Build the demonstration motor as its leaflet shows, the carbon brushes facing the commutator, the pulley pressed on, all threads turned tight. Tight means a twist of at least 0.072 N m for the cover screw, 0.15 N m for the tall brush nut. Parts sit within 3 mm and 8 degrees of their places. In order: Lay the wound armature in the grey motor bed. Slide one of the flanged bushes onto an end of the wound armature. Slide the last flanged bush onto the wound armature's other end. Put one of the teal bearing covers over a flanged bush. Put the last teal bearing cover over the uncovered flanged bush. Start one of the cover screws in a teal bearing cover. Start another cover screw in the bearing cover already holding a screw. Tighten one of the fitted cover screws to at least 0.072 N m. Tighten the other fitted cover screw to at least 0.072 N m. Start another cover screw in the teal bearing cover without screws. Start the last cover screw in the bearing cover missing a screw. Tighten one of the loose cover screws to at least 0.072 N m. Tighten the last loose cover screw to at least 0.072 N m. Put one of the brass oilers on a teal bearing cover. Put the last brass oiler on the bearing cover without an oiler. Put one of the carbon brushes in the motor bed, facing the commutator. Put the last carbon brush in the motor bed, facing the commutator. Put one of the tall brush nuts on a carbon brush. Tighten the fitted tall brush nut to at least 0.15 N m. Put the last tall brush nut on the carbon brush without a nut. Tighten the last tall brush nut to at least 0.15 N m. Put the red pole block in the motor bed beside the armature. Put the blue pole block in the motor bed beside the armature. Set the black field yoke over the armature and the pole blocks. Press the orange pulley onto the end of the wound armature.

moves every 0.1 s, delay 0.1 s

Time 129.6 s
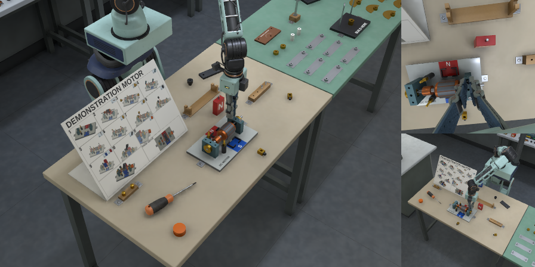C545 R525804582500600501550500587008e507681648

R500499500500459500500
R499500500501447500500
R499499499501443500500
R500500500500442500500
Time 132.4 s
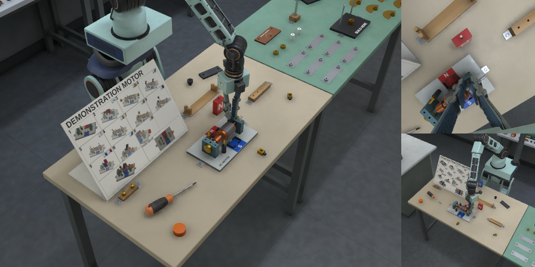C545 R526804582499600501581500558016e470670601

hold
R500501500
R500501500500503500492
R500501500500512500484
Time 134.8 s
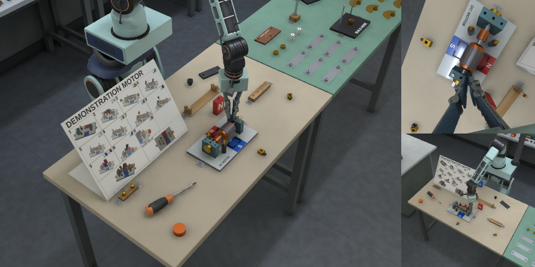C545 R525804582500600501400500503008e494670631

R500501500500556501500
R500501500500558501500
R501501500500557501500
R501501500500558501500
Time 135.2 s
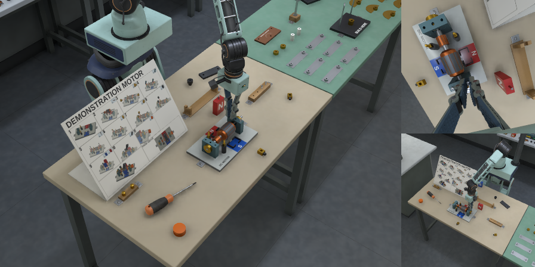C545 R525804582500600501438499578008e499674639

R501501500499558500500
R501501500499557500500
R501501500499553501500e513514517
R501501500500533501500
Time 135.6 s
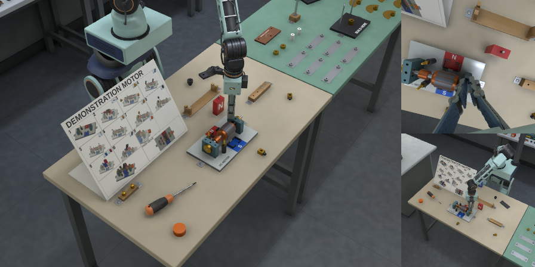C545 R525804582500600501522499598008e504679645

hold
hold
hold
R501500500500488500510
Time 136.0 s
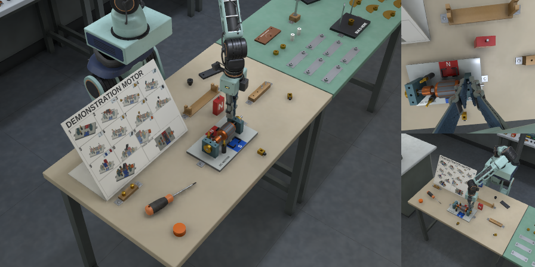C545 R525804582499600501549499587008e507681648

R501500500500474499508
R501500500500459499500
R500500499500447500500
R500501499500442500500e489489486
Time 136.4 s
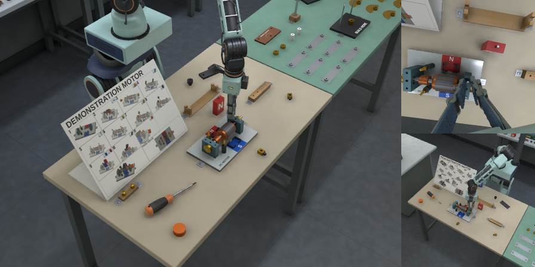C545 R525804582500600501516499599016e505678645

R500501500500443500500
R500501501501443500500
R500501501501442500500
R499501500500443500500
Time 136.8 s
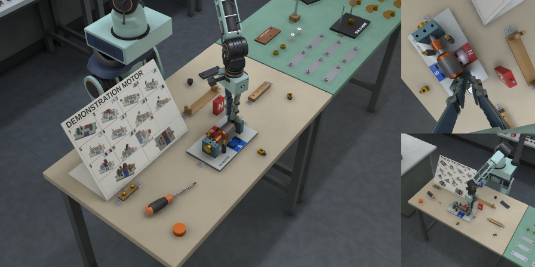C545 R526804582500600501433499574016e499673639

R500501501500443500500
R500501500501442500500
R500501500501442500500
R499501500500443500500e489495485
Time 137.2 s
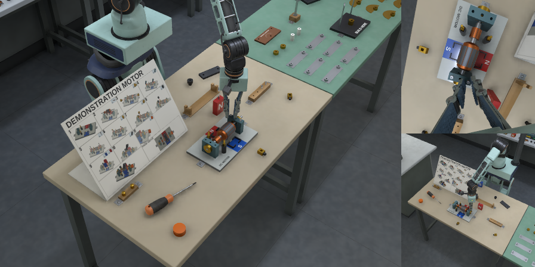C545 R525804582499600501400499496016e494670631

R499501501500443500500
R500501501501443500500
R500501500501443500500
R500501500501442500500
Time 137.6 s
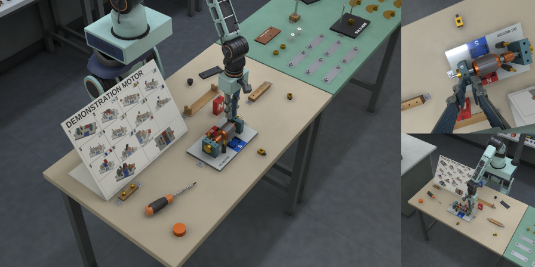C545 R525804582500600500439500421016e488667624

R500501500500443500500
R501501500500442500500
R501501500501443500500
R500501500501443500500e488501485
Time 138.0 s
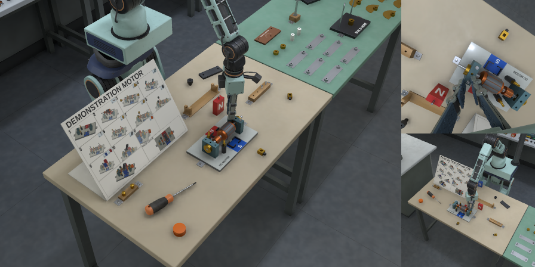C545 R525804582499600500523500403016e482667617

R500501500501443499500
R500501501501443499500
R500501500500442500500
R500501500500443500500
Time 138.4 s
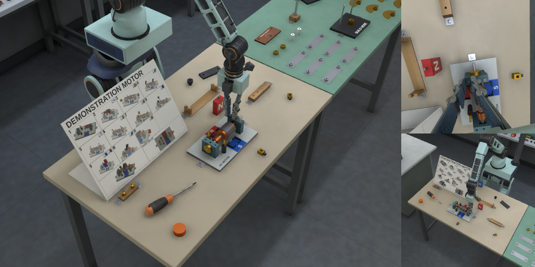C545 R525804582500600501590501456016e476667609

R500501500500443500500
R499502500501442500500
R499502500501446500500
R499502500500467500500
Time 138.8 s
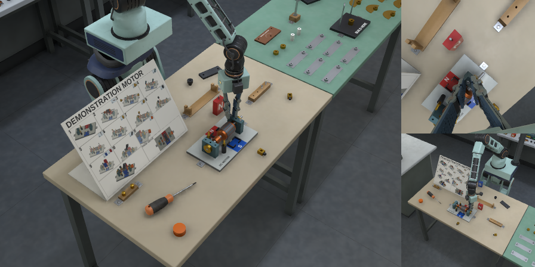C545 R526804582499600501586500550016e469670600

R500502501500489500500
hold
hold
R499502501500512500492
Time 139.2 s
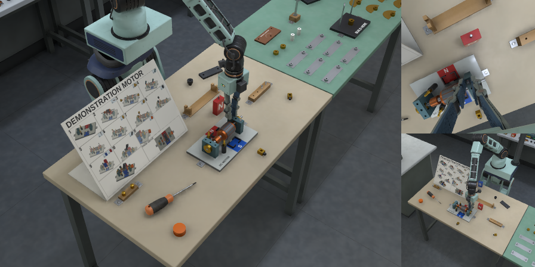C545 R526804582500600500575500566016e468670600

R499502501500526500492e509497509
R500502500500541500487
R500501499501552500500
R500501499500558501500
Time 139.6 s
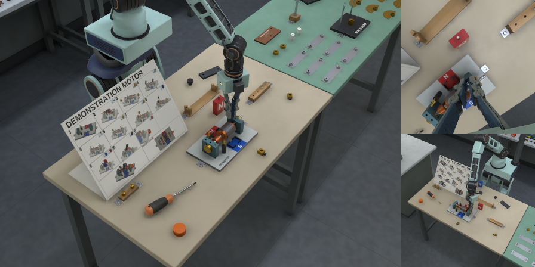C545 R525804582500600500593500536009e471669603

R500501499500559501500
R500501499500559501500
R499501499500559501500
R499501499499558501500
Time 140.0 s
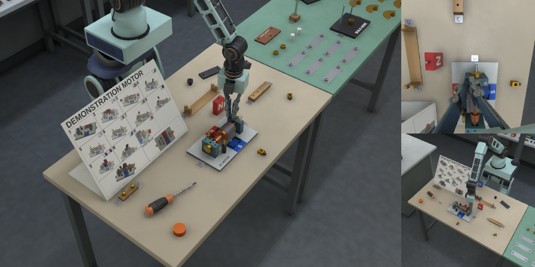C545 R526804582500600501587501451008e476667609

R499501500499559501500e517499521
R499501500500559501500
R499501500500558501500
R499501500500558501500
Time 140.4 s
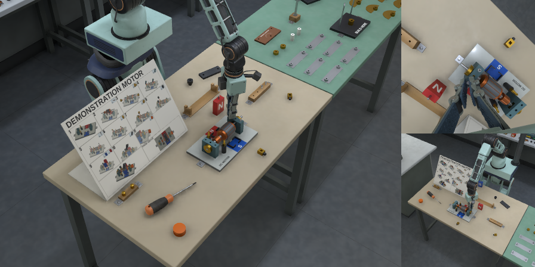C545 R526804582500600501518501402008e482667617

R499501500500558501500
R499501500500558501500
R499501500500558501500
R499501501500558501500
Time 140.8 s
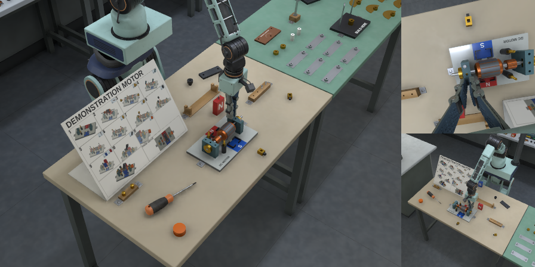C545 R526804582500600501435501424008e488668624

R499501501500559501500e516506520
R500501501500559501500
R500501501500558501500
R500501501500558500500
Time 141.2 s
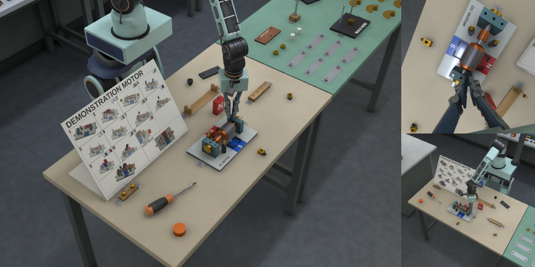C545 R525804582500600501400500502008e494670631

R500501501500558500500
R500500501500557501500
R501500501500557501500
R501500500500559501500e515514520
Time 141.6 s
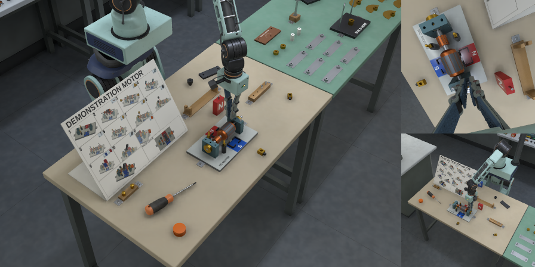C545 R525804582500600501437499578008e499673638

R501500500500559500500
R501500500500557500500
R501500500500553501500
R501500500500533501500
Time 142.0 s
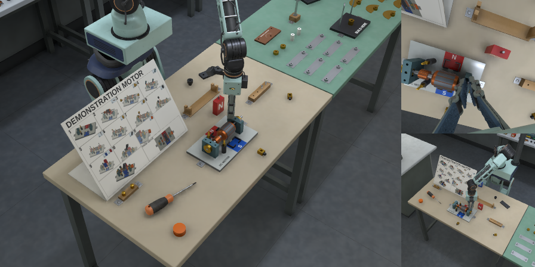C545 R525804582500600501521499598008e505679646

hold
hold
R501500500499500500500
hold
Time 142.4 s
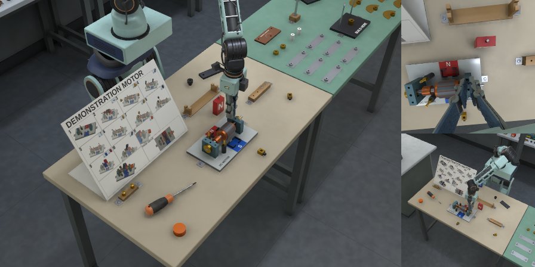C545 R525804582500600501549499587008e507681648

hold
R501500499500488499510
R501499499500474499508
R500499500500459500500e493492492
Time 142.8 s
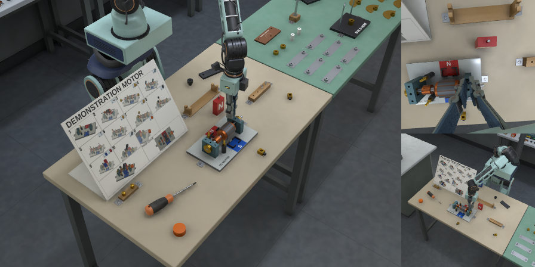C545 R525804582500600501543499590009e506680648

R499500501500448500500
R500500500500443500500
R499500499500443500500
R500500500500443500500
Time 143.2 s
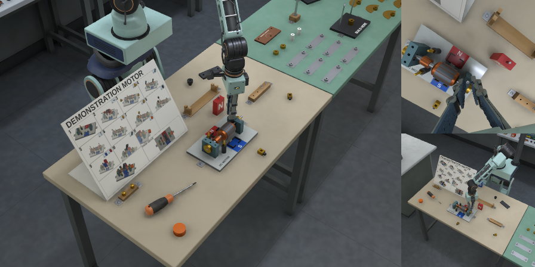C545 R525804582500600501471499596016e502676643

R500500500500442500500
R500500500501442500500
R500500500501443500500
R500500500500442500500e489493485
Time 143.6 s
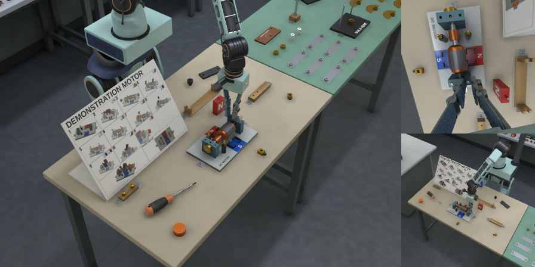C545 R525804582499600501408499540016e496671635

R500500501500442500500
R500501500500442500500
R499500500501442500500
R499500500501442500500
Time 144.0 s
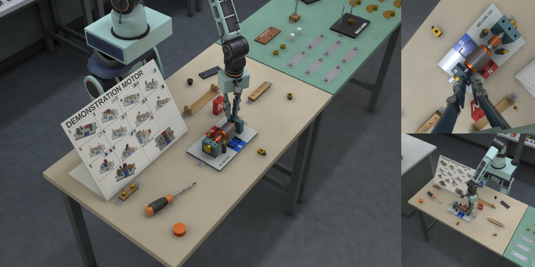C545 R526804582499600500411500454016e491668628

R500500500500443499500
R500500500500443499500
R500500500500443500500e489500486
R500500500500443500500
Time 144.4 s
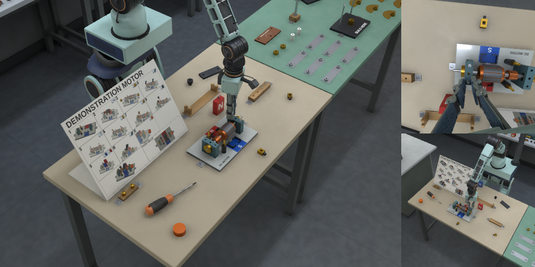C545 R525804582500600500480500402016e485667620

R500500501501443500500
R500501500501443500500
R500501499500442500500
R500501500500443500500
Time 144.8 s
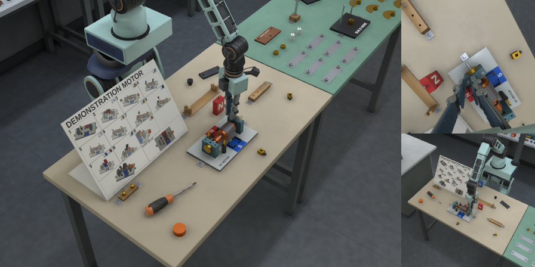C545 R525804582500600501563501422016e479667613

R500501501500443500500
R500501501501443500500
R499501501501443500500e488504485
R500502500500442499500
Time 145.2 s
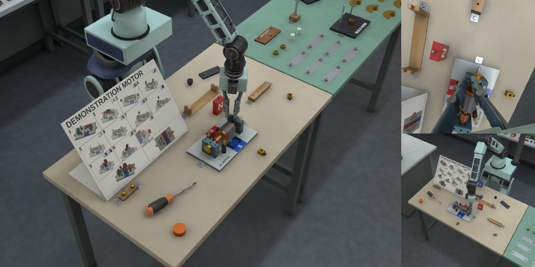C545 R525804582499600501600501498016e474668606

R500502500500447499500
R499502500500467500500
R499502500
hold
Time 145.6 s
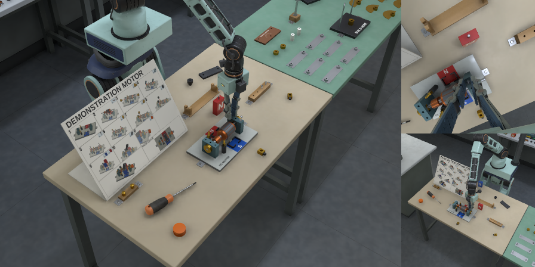C545 R525804582500600500575500566016e469670600

hold
R500502500501512500492
R500501500501526500492
R500501500500541501485
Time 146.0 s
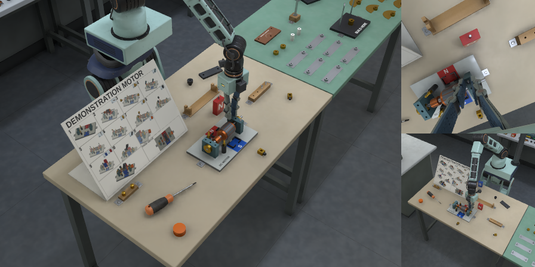C545 R525804582500600501579500561016e469670601

R499501500500553501500
R499501500500558500500
R500501500500559501500
R500501500500559501500
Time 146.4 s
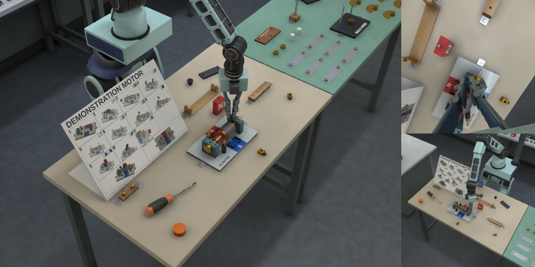C545 R525804582500600501600500493008e473668606

R500501500499557501500
R499501500500557501500e517498520
R499500500500558501500
R500500500500557501500
